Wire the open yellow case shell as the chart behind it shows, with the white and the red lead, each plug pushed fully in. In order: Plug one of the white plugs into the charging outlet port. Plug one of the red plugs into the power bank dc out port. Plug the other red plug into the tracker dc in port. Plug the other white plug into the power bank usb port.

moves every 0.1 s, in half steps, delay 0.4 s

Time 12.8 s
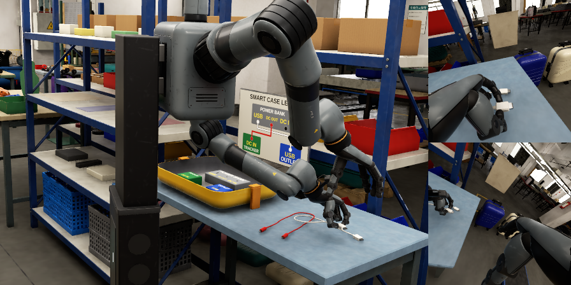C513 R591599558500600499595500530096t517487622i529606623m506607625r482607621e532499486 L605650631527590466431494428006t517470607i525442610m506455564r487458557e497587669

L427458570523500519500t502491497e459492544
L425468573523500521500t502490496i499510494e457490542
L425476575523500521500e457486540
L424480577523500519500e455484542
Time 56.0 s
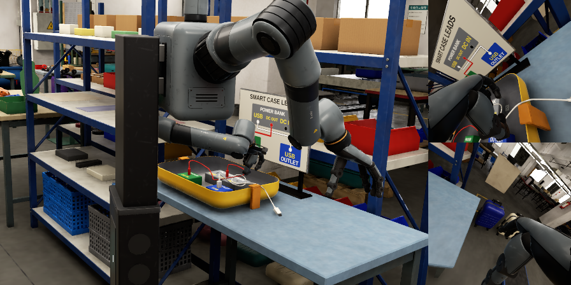C513 R591599558500600499595500530096t517487622i529606623m506607625r482607621e532500486 L540630709489597523451515414019t517478608i526429609m506456575r487460567e443579681

L536572467489516491500
L522570481489514493500
L509558493
L502544498497502496500
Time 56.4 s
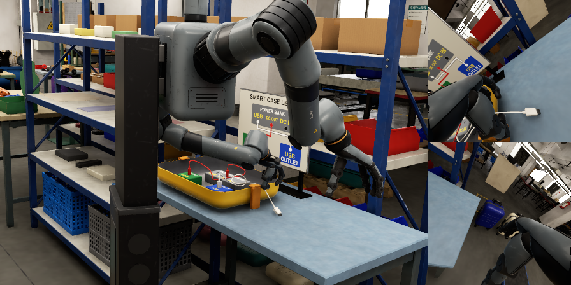C513 R591599558500600499595500530096t517487622i529606623m506607625r482607621e532500486 L559641692499599513439510422019t517478608i526429609m506456575r487460567e454584679

L498524498
L498508500
hold
hold
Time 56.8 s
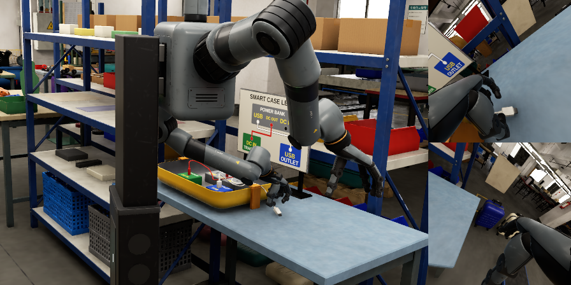C513 R591599558500600499595500530096t517487622i529606623m506607625r482607621e532500486 L564654688503600508433508426019t517478608i526429609m506456575r487460567e458586678

L497506506496498499500
L496512513492496497500
L497516510e501498508
L499516506498498498500e503498508
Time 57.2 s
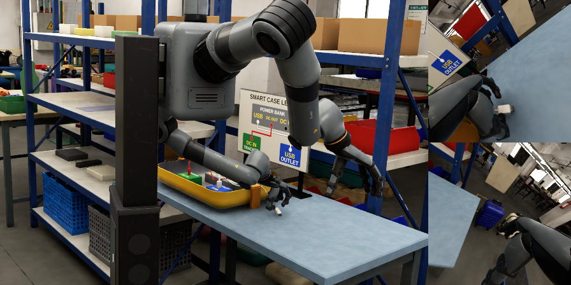C513 R591599558500600499595500530096t517487622i529606623m506607625r482607621e532500486 L564657688504600507433508426019t517478608i526429609m506456575r487460567e459586678

L498510502
L500504500
hold
L500500500
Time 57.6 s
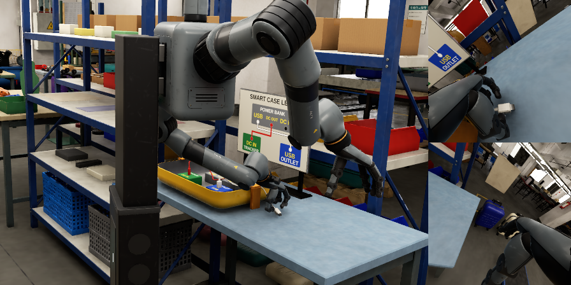C513 R591599558500600499595500530096t517487622i529606623m506607625r482607621e532500486 L563660690506600504435506425019t517478608i526429609m506456575r487460567e458586679

L500500500498498500500t500498500i500503500
L499502504498494500500t500496500i500505500
L499502504498490498500t500496500i500505500
L500500502498492498500t500496500i500505500
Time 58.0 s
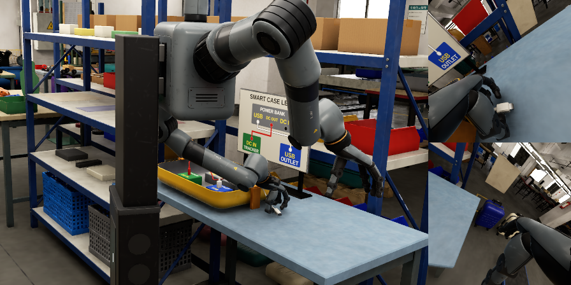C513 R591599558500600499595500530096t517487622i529606623m506607625r482607621e532500486 L563661690506600503435506424019t517478608i526429609m506456575r487460567e459586679

L500500502i500505500
Lt500498500i500505500
Lt500498500i500505500
Lt500497500i500505500
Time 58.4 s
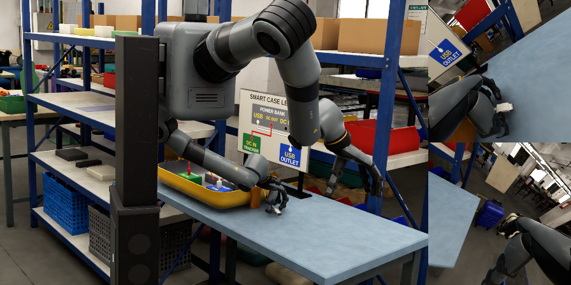C513 R591599558500600499595500530096t517487622i529606623m506607625r482607621e532500486 L563661690507600502439505421013t518475608i526434609m506456575r487460567e459586678

Lt500496500i500506500
Lt500498499i500503498
Lt500494497i499507496m500500497r500500497
Lt501489495i499510493
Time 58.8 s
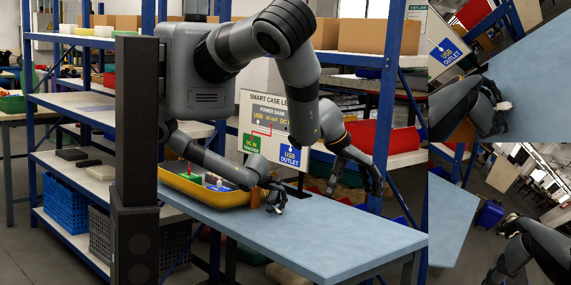C513 R591599558500600499595500530096t517487622i529606623m506607625r482607621e532500486 L563661691507600502439505421007t518472608i525440609m506456575r487460567e459586678

L500498500i499511494m500500497r500500497
L500490500t502489496m500500497r500500497
L500480500m500500497r500500497
L498470500m500500497r500500497
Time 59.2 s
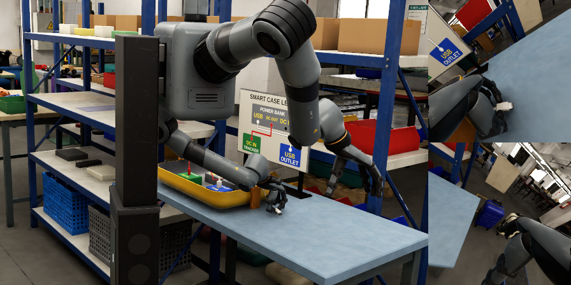C513 R591599558500600499595500530096t517487622i529606623m506607625r482607621e532500486 L563661691507600502439505421006t517471608i525442609m506456574r487459565e459586678

L500462500m500500497r500500497
L500460500
L500464500m500500497r500499497
L500480500
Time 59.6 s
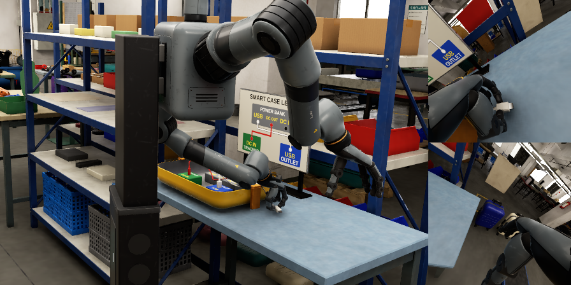C513 R591599558500600499595500530096t517487622i529606623m506607625r482607621e532500486 L563658691507600502439505421005t517471608i525442609m506456570r487459562e458586678

Lm500500497r500499498
L500500502
hold
Lm500499499r500499499
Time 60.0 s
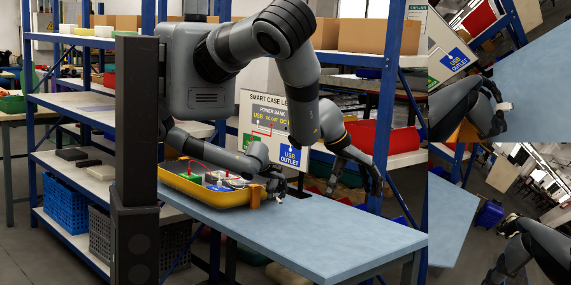C513 R591599558500600499595500530096t517487622i529606623m506607625r482607621e532500486 L563650690507600502439505421005t517471608i525442609m506456567r487459558e456585678

hold
L497488504502500502500
L493466511505500505500
L485444524507500509500e491490521
L475430540512502513500
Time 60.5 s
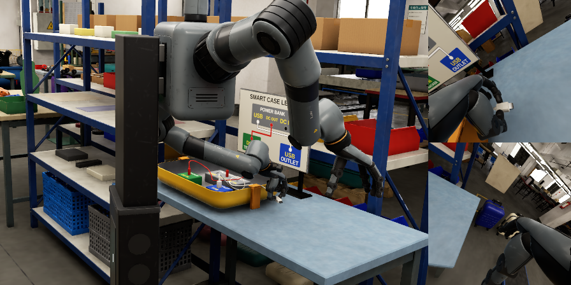C513 R591599558500600499595500530096t517487622i529606623m506607625r482607621e532500486 L563650691507600502439505421005t517471608i525442609m506456564r487458557e456585678

L467424553514502516500
L460428562515502518500
L455436571515502520500
L450448579517502520500e475470542
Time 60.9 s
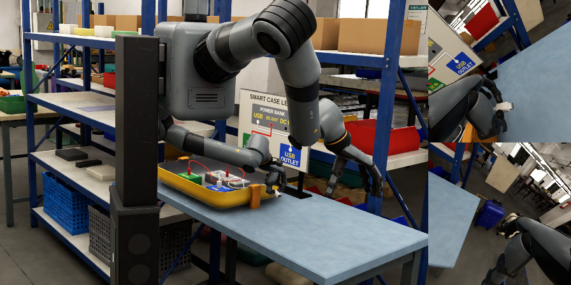C513 R591599558500600499595500530096t517487622i529606623m506607625r482607621e532500486 L561643694503600505439506421006t517471608i525442609m506455564r486457556e455584681

L447462584517502518500e471464542
L443472588517502518500
L442482591517502518500
L442490591517502518500
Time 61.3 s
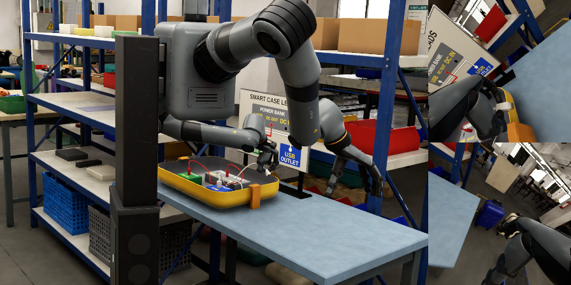C513 R591599558500600499595500530096t517487622i529606623m506607625r482607621e532500486 L552627707490598516437506423006t517471608i525442609m506455564r486457556e450580687

L442498591517502518500e471460528
L442504591517502518500e473460526
L442508591519502518500e477464521
L442512591518502516500e482468517
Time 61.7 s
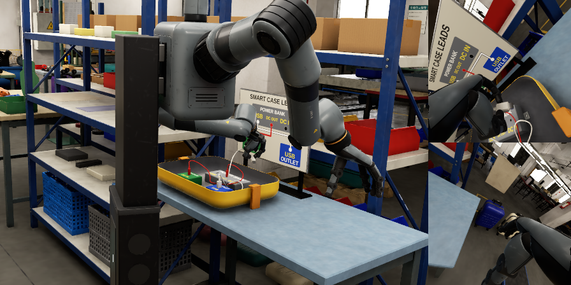C513 R591599559500600499595500530096t517487622i529606623m506607625r482607621e532500486 L539620727478593528434507425006t517471608i525442609m506455564r486457556e443572695

L441520589516502516500e486472514
L445526584516502516500e494480513
L451532573516502514500e499490510
L460536560514502512500e505498507
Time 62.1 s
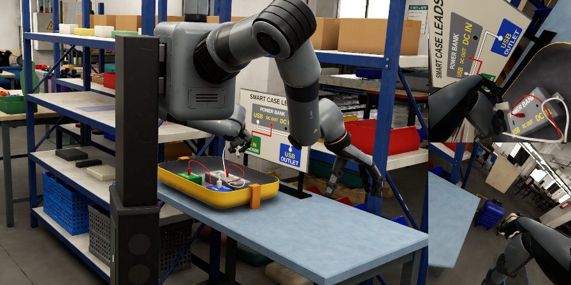C513 R591599558500600499595500530096t517487622i529606623m506607625r482607621e532500486 L525620747466585540432507427006t517471608i525442609m506455564r486457556e437563701

L470536544512502511500e511504505
L480532531509500507500e512508500
L488524518506500503500
hold
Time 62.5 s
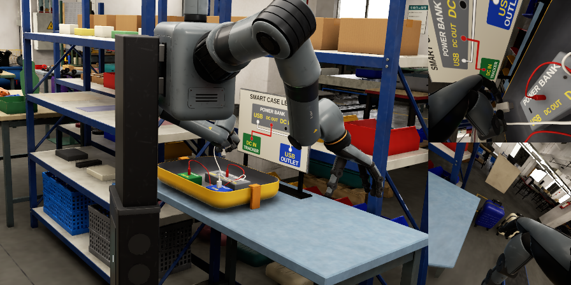C513 R591599558500600499595500530096t517487622i529606623m506607625r482607621e531500485 L513626766457575550431508428006t517471608i525442609m506455564r486457556e435559704

hold
hold
hold
L498520502
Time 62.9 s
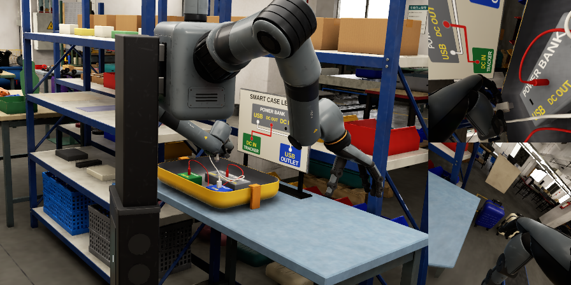C513 R591599559501600499595500530096t517487622i529606623m506607625r482607621e532499486 L508632774453569555430508429006t517471608i525442609m506455564r486457556e437560704

L498540502
L498544502502502500500
L500536502
L500526500500500498500
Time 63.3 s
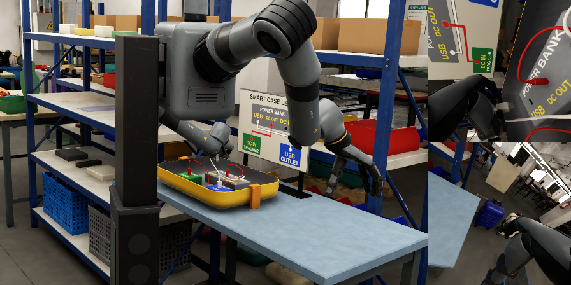C513 R591599558500600499595500530096t517487622i529606623m506607625r482607621e532499486 L508633774453568555430509429006t517471608i525442609m506455564r486457556e437560704

L500516500
L498510498
hold
hold
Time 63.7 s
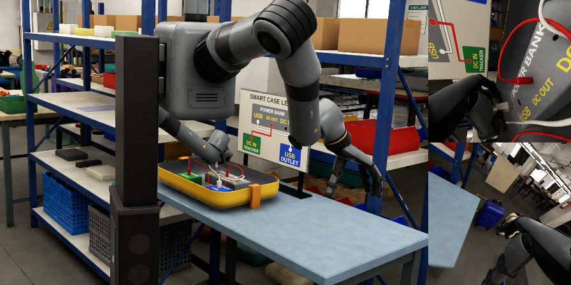C513 R591599559500600499595500530096t517487622i529606623m506607625r482607621e532499486 L508641775453568556429509430006t517471608i525442609m506455564r486457556e440564702

L501498496
L501498492
L503502492
L507504493
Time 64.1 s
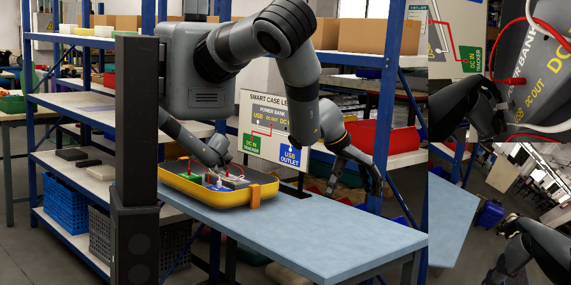C513 R591599558500600499595500530096t517487622i529606623m506607625r482607621e532499486 L508644774453568556430510430006t517471608i525442609m506455564r486457556e441565702

L510504499
L510504501502500498500
L505504495504500487500
L501502490507500477500
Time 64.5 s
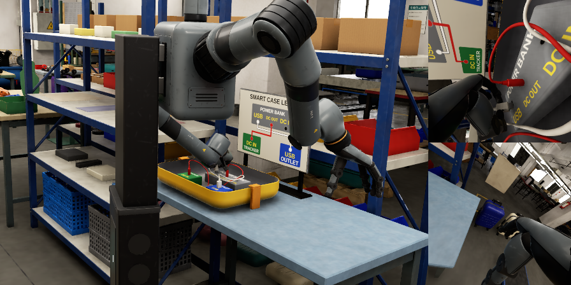C513 R591599558500600499595500530096t517487622i529606623m506607625r482607621e532499486 L508644773453568556430510430006t517471608i525442609m506455564r486457556e441566701

L498502486505500475500
L498502488503500479500e485496494
L499502494
L500502498499500496500
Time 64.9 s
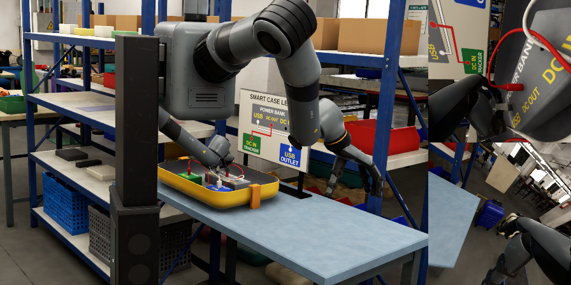C513 R591599559500600499595500530096t517487622i529606623m506607625r482607621e532499486 L510644773458570558431516430005t515471608i525442609m506455564r486457556e441567701

hold
hold
Lt503486494i499513492r500500501
L502502498t505480490i499519487
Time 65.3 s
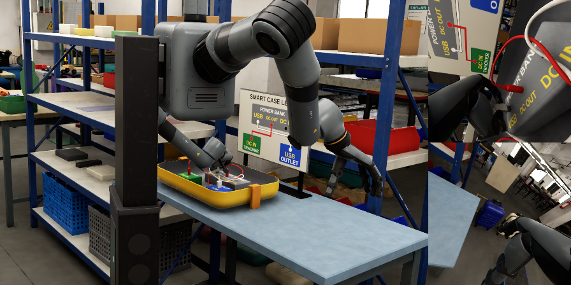C513 R591599558500600499595500530096t517487622i529606623m506607625r482607621e532500486 L510644771466573560433526430005t515470608i525442609m506455564r486457556e438566699

L502502498500498500500t505477489i498521486
L502504498500494500500t505477488i498521485
L502508500500490500500
L500512500500488500500t506477488i498522484r500500499
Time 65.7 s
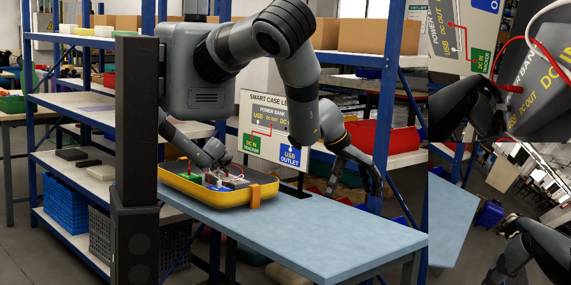C513 R591599558500600499595500530096t517487622i529606623m506607625r482607621e532500486 L510644771467573559433526430005t515470608i525442609m506455564r486457557e438566699

L500514500500496500500
L498516500498506502500
hold
L494514501
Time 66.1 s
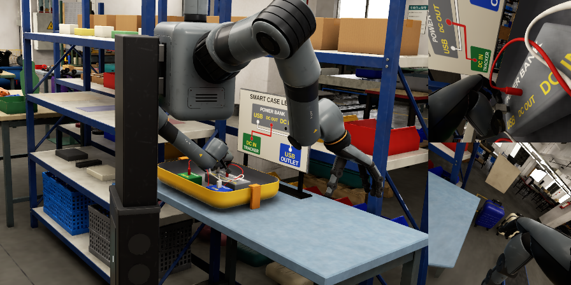C513 R591599558500600499595500530096t517487622i529606623m506607625r482607621e532500486 L510645770464573558437526427004t514469608i525442610m506455564r486457557e440568698

L494512501
hold
hold
L492514503
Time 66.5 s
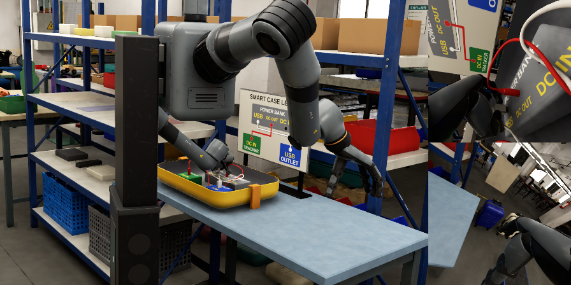C513 R591599558500600499595500530096t517487622i529606623m506607625r482607621e532500486 L511646770464573558435526428004t512469607i525442610m506455564r486457556e441568698

L490516503500500500500
L488518504500506500500
L489520506498508500500
L491520505498500500500
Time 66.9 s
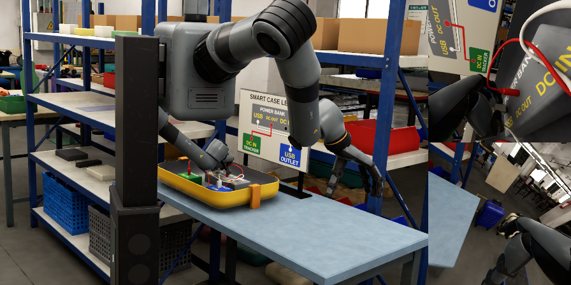C513 R591599558500600499595500530096t517487622i529606623m506607625r482607621e532500486 L511646770464573558435526428004t512469607i525442610m506455564r486457556e440568698

L492520503498492502500
L494516501500486502500
L494514499500488500500
L492514501498498500500
